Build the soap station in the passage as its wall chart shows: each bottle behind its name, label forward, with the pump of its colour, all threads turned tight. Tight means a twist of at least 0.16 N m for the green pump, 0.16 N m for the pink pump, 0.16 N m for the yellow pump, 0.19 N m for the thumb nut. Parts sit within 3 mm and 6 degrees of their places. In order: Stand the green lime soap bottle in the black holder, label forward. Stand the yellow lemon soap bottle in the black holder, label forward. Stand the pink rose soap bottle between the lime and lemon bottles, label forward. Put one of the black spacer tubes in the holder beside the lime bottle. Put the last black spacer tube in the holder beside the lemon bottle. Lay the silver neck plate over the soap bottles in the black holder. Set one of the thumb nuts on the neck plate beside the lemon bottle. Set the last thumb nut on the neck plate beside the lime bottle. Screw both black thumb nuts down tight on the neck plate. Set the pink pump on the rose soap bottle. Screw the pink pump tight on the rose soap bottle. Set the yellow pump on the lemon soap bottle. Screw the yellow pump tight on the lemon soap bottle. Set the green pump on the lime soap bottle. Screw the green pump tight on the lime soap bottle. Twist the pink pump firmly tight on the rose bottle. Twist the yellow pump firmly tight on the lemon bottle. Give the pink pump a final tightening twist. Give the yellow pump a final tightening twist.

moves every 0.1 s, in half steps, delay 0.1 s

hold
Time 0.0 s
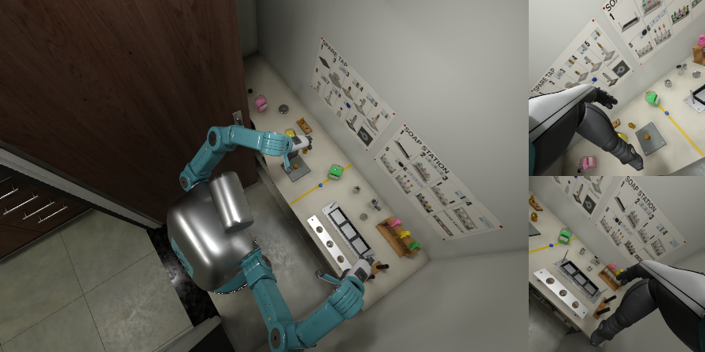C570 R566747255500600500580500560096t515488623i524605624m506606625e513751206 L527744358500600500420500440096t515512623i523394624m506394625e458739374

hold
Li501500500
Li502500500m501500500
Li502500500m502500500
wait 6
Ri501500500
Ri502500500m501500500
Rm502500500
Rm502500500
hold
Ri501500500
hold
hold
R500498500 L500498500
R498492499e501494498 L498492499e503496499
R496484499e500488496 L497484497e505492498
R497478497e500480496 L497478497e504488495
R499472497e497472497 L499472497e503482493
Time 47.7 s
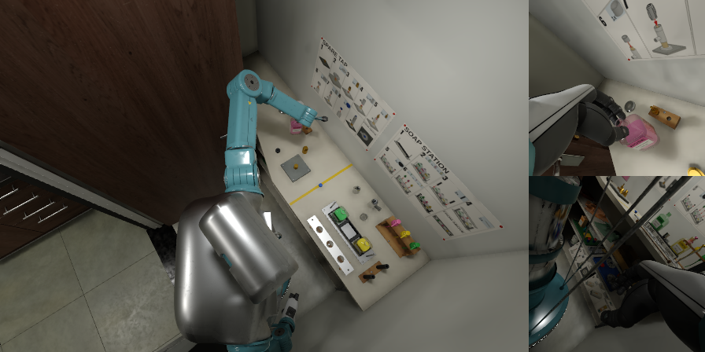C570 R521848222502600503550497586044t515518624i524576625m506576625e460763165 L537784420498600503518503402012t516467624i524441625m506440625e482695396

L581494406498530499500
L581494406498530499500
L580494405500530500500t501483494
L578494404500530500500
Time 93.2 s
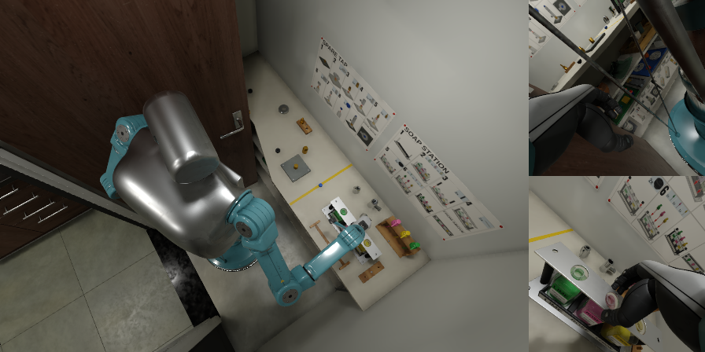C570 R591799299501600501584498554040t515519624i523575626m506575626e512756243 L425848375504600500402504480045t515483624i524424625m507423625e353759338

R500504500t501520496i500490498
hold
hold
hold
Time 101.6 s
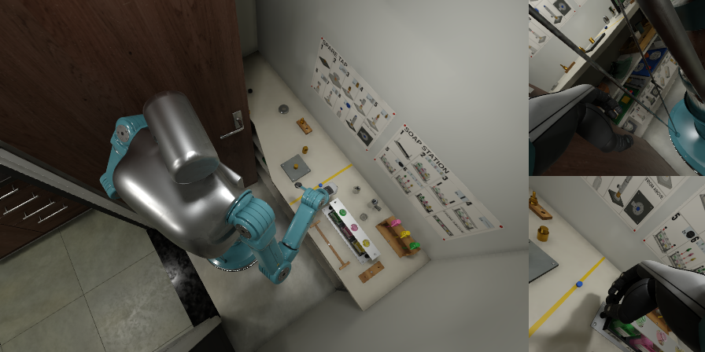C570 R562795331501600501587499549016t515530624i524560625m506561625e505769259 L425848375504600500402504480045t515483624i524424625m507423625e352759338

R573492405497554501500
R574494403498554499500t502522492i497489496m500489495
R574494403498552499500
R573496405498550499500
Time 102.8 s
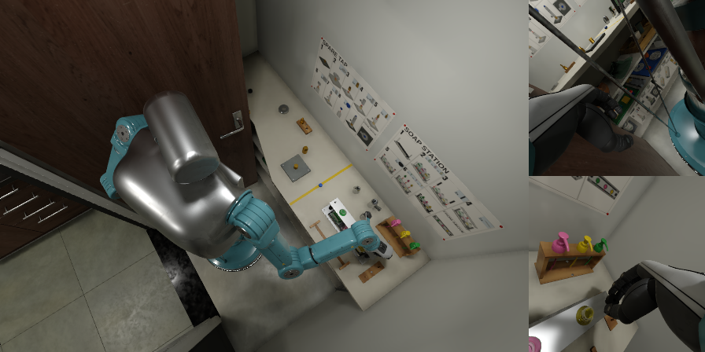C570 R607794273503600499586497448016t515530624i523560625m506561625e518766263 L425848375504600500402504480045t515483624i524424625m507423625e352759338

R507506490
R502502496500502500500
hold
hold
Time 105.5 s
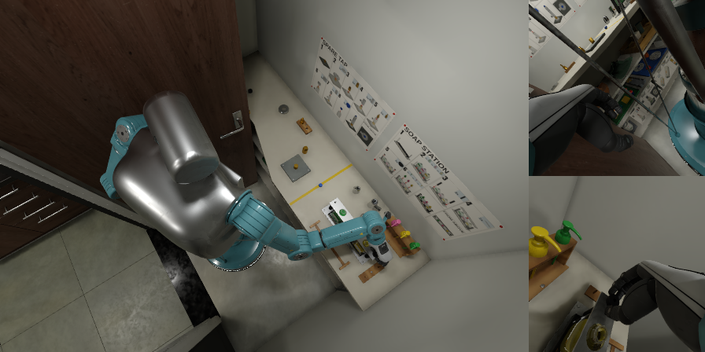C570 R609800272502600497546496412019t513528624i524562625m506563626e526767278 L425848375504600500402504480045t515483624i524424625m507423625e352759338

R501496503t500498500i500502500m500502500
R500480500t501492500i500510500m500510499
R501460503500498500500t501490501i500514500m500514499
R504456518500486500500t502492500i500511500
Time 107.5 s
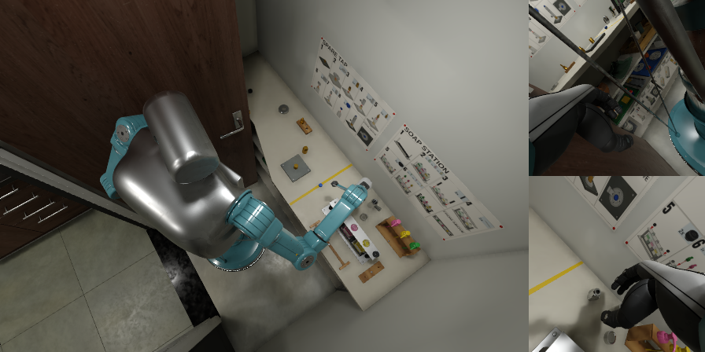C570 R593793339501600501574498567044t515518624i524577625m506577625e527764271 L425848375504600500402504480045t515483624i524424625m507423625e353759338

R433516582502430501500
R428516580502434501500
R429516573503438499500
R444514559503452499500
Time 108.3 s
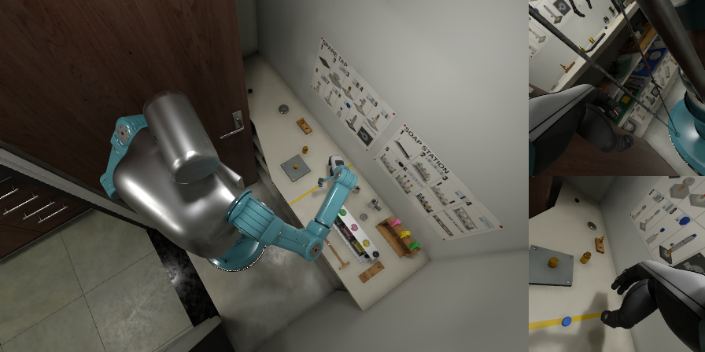C570 R572798364501600503512496599044t515518624i524577625m506577625e533762278 L425848375504600500402504480045t515483624i524424625m507423625e353759338

hold
hold
hold
B500500502
B501500509
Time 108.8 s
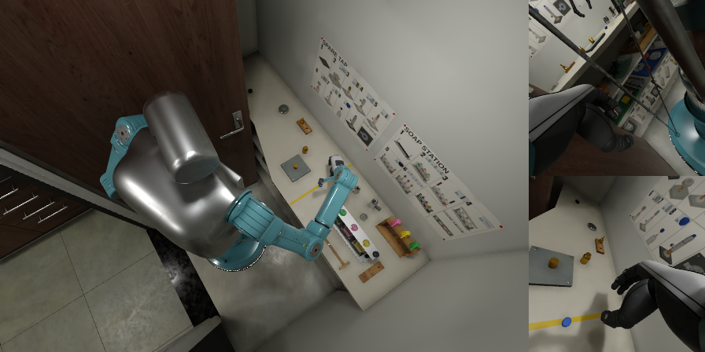C570 R572798364500600504511496599044t515518624i524577625m506577625e534762278 L425848375504600500402504480045t515483624i524424625m507423625e352759338

B503500519
B505500529
B506500538
B508500546
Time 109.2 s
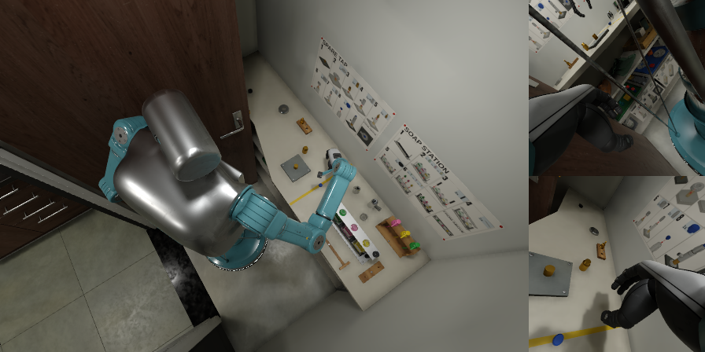C570 R569798374500600504505496600044t515518624i524577625m506577625e536762284 L422848375504600501404504473045t515483624i524424625m507423625e352759334

B509500554
B510500561
B510500567
B511501571
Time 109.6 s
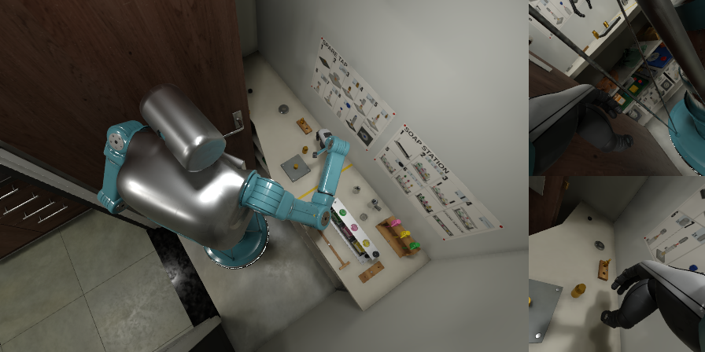C570 R560798399500600504487496599044t515518624i524577625m506577625e543762304 L415848375503600501410504457045t515483624i524424625m507423625e353759324

B512501575
B513501578
B512500579
B512500578
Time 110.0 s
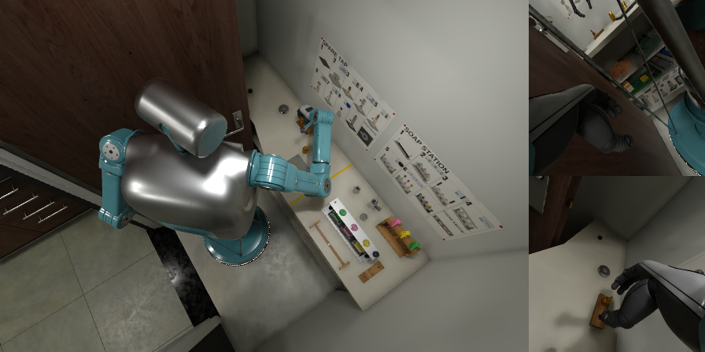C570 R541798431499600503464496593044t515518624i524577625m506577625e547762333 L406848373503600502423504437045t515483624i524424625m507423625e358759309

B512501576
B512501574
B511501571
B510500565
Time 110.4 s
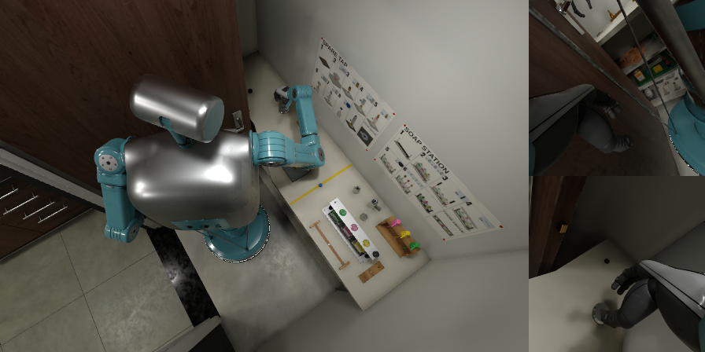C570 R515798456498600503444496582044t515518624i524577625m506577625e543762363 L397848369503600503439504421045t515483624i524424625m507423625e366759295

B510500559
B509500552
B507500544
B505500535
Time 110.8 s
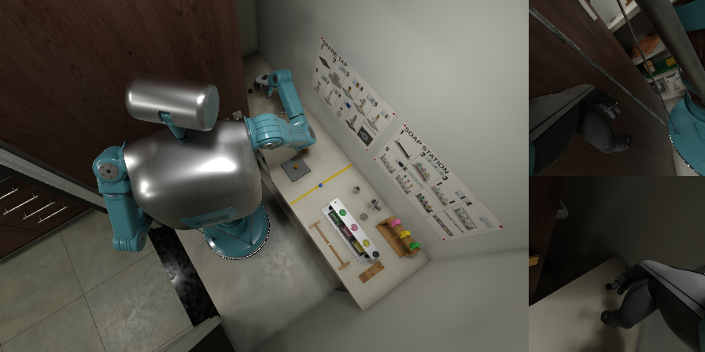C570 R492798472497600503430496571044t515518624i524577625m506577625e536762386 L391848365502600503454504411045t515483624i524424625m507423625e374759285

B504500526
B503500517
hold
hold
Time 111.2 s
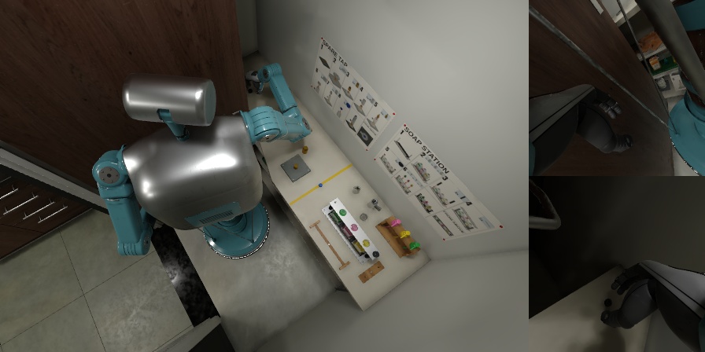C570 R482798476497600503425496566044t515518624i524577625m506577625e531762396 L389848362502600503461504408045t515483624i524424625m507423625e378759282

hold
hold
hold
R494508517500502500500t500497500i500502500m501502500
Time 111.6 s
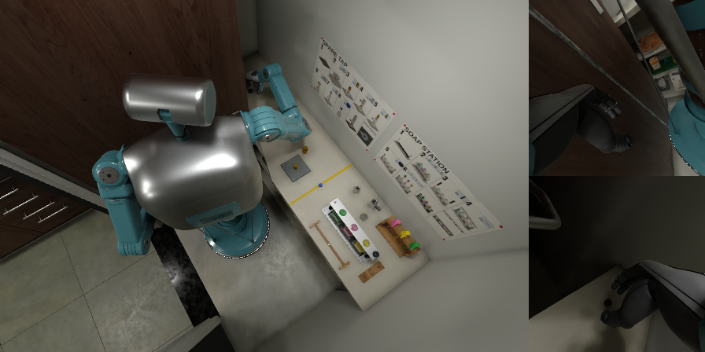C570 R483798476497600503425496566044t515518624i524577625m506577625e531762396 L389848362502600503461504408045t515483624i524424625m507423625e378759282

R488520534500504500500t500494500i500505500m501505500
R482538554500506500500
R480554567500506500500m500503500
R480564567500506500500
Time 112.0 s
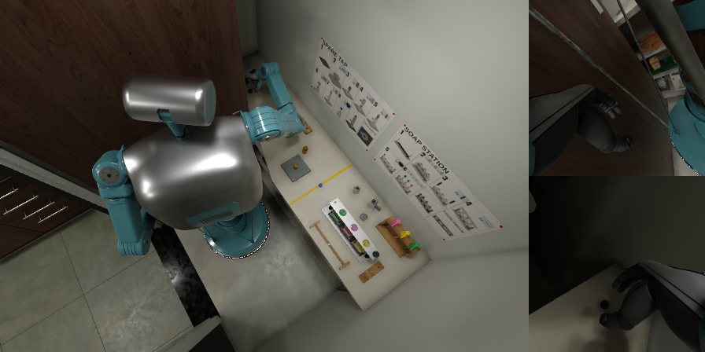C570 R479806487497600502428496569054t515512624i524581625m507581625e523762404 L389848362502600503461504408045t515483624i524424625m507423625e379759282

R483566560500506500500
R489556542
R495540523502502498500
R499524510
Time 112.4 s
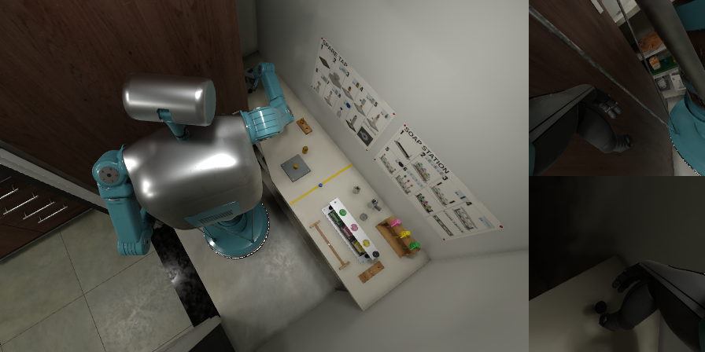C570 R477817496497600502429497571054t515512624i524581625m507582625e515760411 L389848362502600503461504408045t515483624i524424625m507423625e379759282

R500510504502502500500
R500504502
R500502500
hold
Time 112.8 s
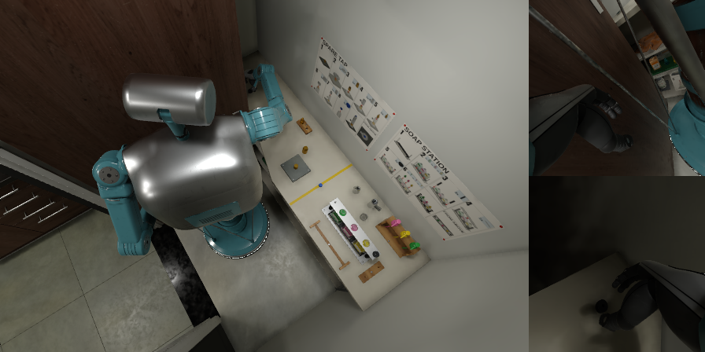C570 R477819497498600503430496572054t515512624i524581625m507582625e513760412 L389848362502600503461504408045t515483624i524424625m507423625e379759282

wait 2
R502516496t501507500i500494500m500495500
R503532494t501513500i500489500m500489500
R501542494i500488500m500488500
R500538498t500510500i500488500m500488500
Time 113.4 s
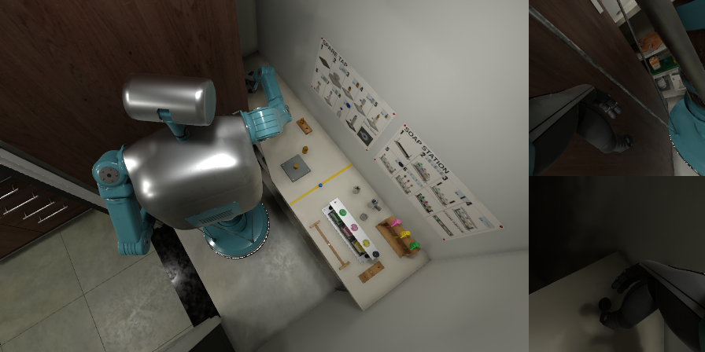C570 R477823496498600503430497572044t515517624i524576625m507577625e512760411 L389848362502600503461504408045t515483624i524424625m507423625e379759282

R500524500t500509500i500488500m500488500
Rt500509500i500495500m500493500
Rt500508500i500495500m500495500
Rt500503499i500497499m500497499
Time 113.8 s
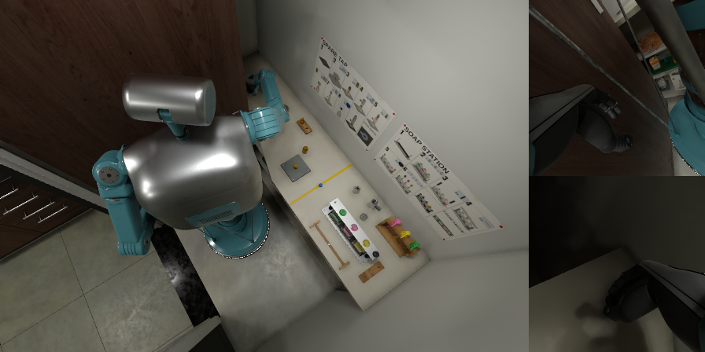C570 R477828496498600503430496572019t516529625i524563626m507563626e510760412 L389848362502600503461504408045t515483624i524424625m507423625e379759282

Rt501514495i498490497m499491496
Rt502525489i497485494m499486493
Ri498487495m499488494
Rt503527490i498485495m499486494
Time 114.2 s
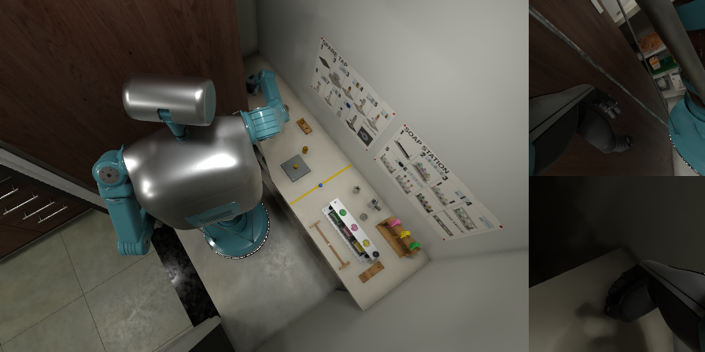C570 R477828496498600503430497572016t516530624i523561625m506561625e510760412 L389848362502600503461504408045t515483624i524424625m507423625e379759282

Rt503528489i498484494
R498496500
R500480500t503527490i497486495
R505462495500502500500t503526490i497487495m500488494
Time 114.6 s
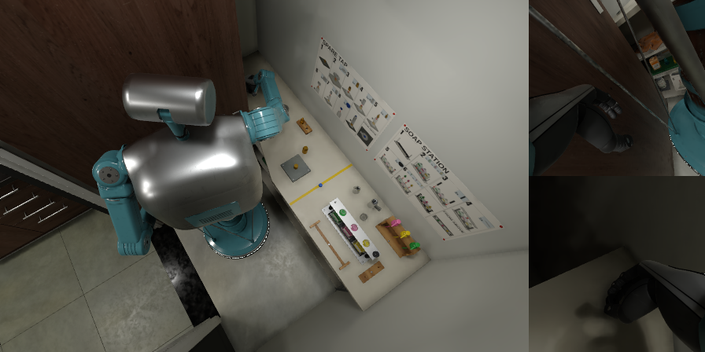C570 R477827496497600503430496572015t515530624i525560625m505561625e511760412 L389848362502600503461504408045t515483624i524424625m507423625e379759282

R521458475500508500500t502524491m500489495
R535460452500514500500t502523492i497488496
R552460429500522500500t502522493i497489496m500490496
R562454414500526500500t502521493e569522401
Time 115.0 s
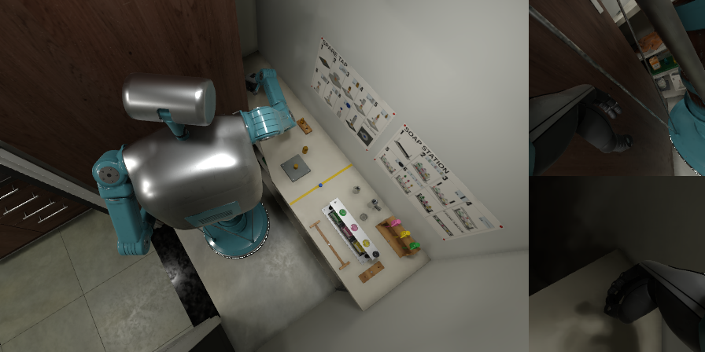C570 R482818488498600503436496577015t515530624i524560625m506561625e523764399 L389848362502600503461504408045t515483624i524424625m507423625e378759282

R566452408500528500500
R564454408498528500500t502520493i498489496m500490496
R564456408498528500500
R563456406498528500500e536494393
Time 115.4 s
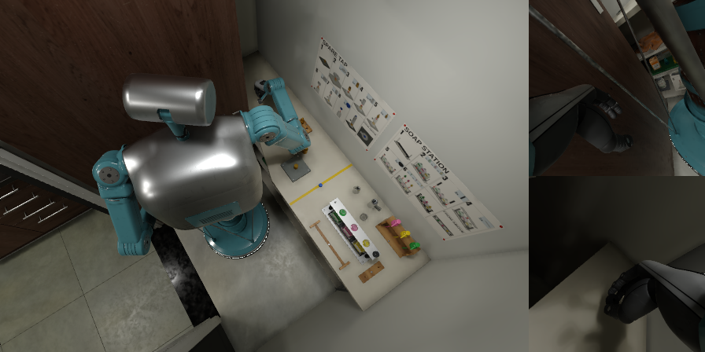C570 R496808469498600503453496588016t515530624i524560625m506561625e535766377 L389848362502600503461504408045t515483624i524424625m507423625e378759282

R563456406500528500500
R560460408500528500500
R546468428498522500500
R531480452498514500500
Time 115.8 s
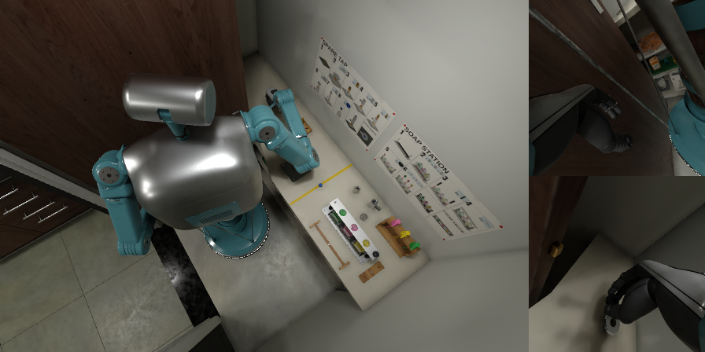C570 R509799449499600504472496596016t515530624i524560625m506561625e539763355 L389848362502600503461504408045t515483624i524424625m507423625e378759282

R517490474498508500500
R509496487
hold
R502500500
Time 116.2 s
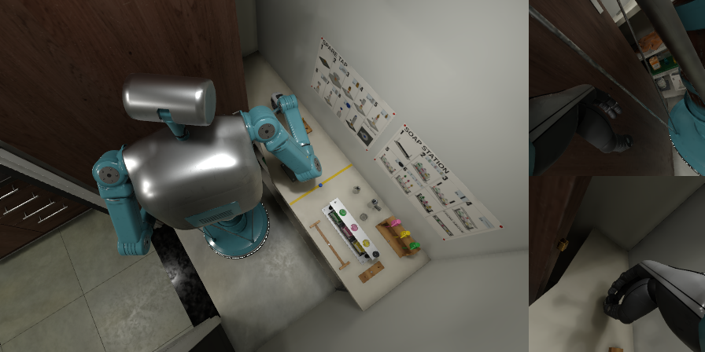C570 R512797444499600504477496597016t515530624i524560625m506561625e539762351 L389848362502600503461504408045t515483624i524424625m507423625e378759282

hold
hold
hold
B500500498
B499500491
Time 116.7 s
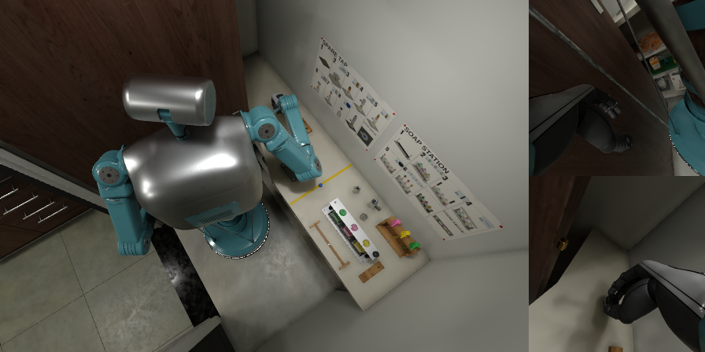C570 R512797444499600503476497597016t515530624i524560625m506561625e539762351 L389848362502600503461504408045t515483624i524424625m507423625e379759282

B497500481
B495500471
B494500462
B493500454
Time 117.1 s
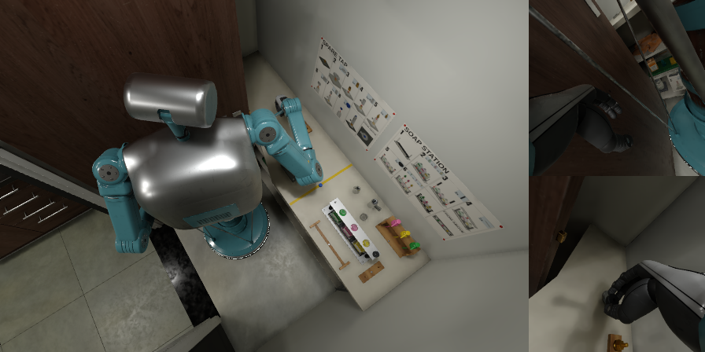C570 R518797439499600503482497598016t515530624i524560625m506561625e540762345 L391848364502600503456504410045t515483624i524424625m507423625e376759284

B492500446
B490500439
B489500434
B489501429
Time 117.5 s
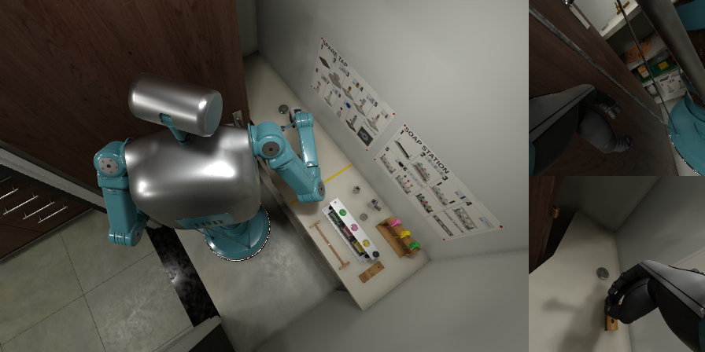C570 R536797419500600503501497600016t515530624i524560625m506561625e540762319 L397848369502600503440504420045t515483624i524424625m507423625e366759295

R500500500499502498500 B489501425
R498500501 B488501423
B488500422
B488500422
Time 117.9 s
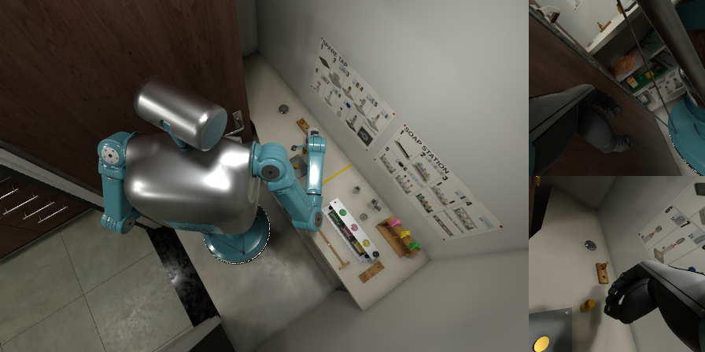C570 R552797390501600503525497597016t515530624i524560625m506561625e532762291 L406848374503600502423504437045t515483624i524424625m507423625e358759309

B488501423
B489501426
B489500430
B490500434
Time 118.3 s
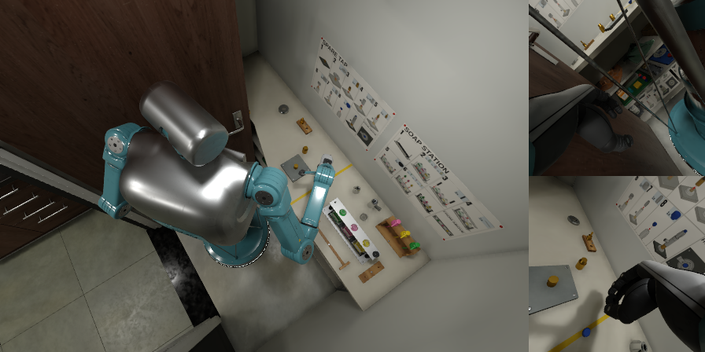C570 R562797357502600503547497588016t515530624i524560625m506561625e520762267 L416848376503600501410504456045t515483624i524424625m507423625e354759324

B491500440
B492500448
B493500456
B494501464
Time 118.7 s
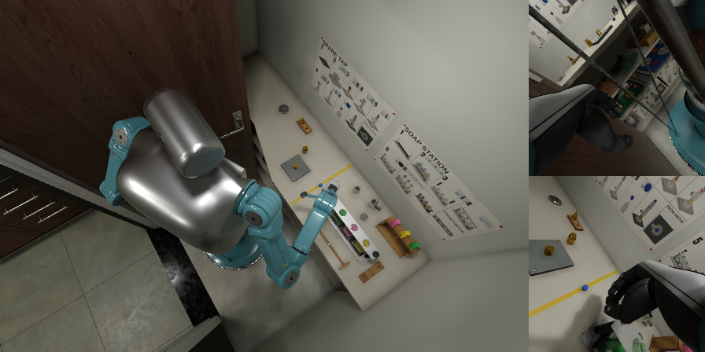C570 R564797334502600503560497580016t515530624i524560625m506561625e510762254 L423848376504600501404504471045t515483624i524424625m507423625e354759333

B496500473
Rt503521493 B498500482
hold
hold
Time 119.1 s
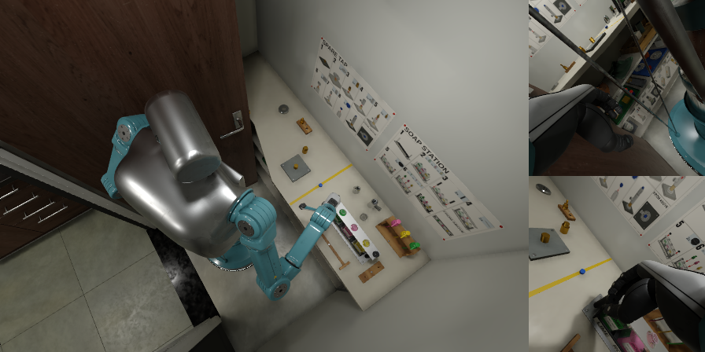C570 R563797321502600502567497574016t515530624i524560625m506561625e502762246 L426848376504600500402504480045t515483624i524424625m507423625e354759339

hold
hold
hold
R508492502500510500500
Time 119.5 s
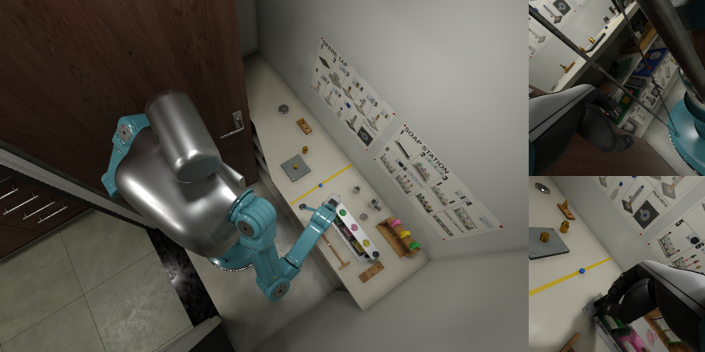C570 R563797321502600502567497574016t516530624i524560625m506561625e502762246 L426848376504600500402504480045t515483624i524424625m507423625e354759339

R517484507500520500500
R532484517500528500500
R541490524500534500500
R539498525500528500500
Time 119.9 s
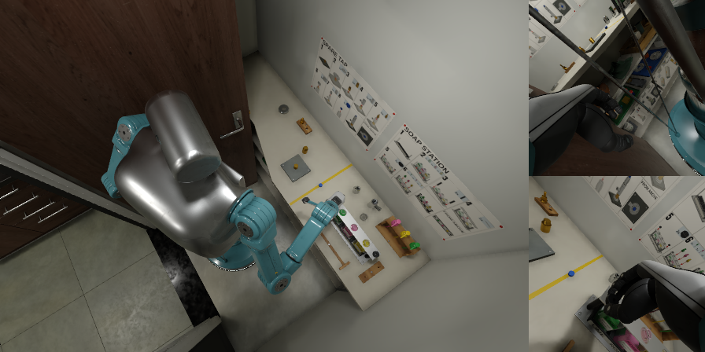C570 R569794324503600502580497560016t516530624i524560625m506561625e505767255 L426848376504600500402504480045t515483624i524424625m507423625e354759339

R528504519500518500500
R512504511
hold
R500500500
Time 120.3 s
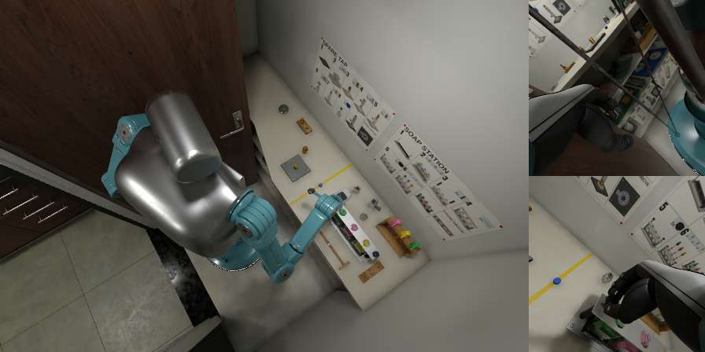C570 R573794327503600502585497553016t516530624i524560625m506561625e507769260 L426848376504600500402504480045t515483624i524424625m507423625e354759339

hold
R500502500
R502510501
R502518501
R502520501
R500518500
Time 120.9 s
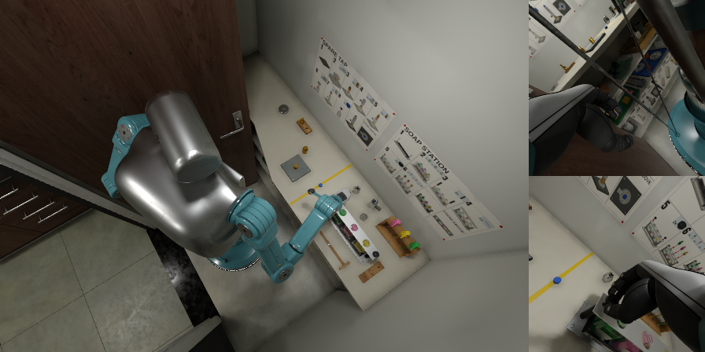C570 R573797327503600502585497553016t516530624i524560625m506561625e506769260 L426848376504600500402504480045t515483624i524424625m507423625e354759339

R499514502
R500512500500502500500
R500506500500508500500
R500502500500518500500
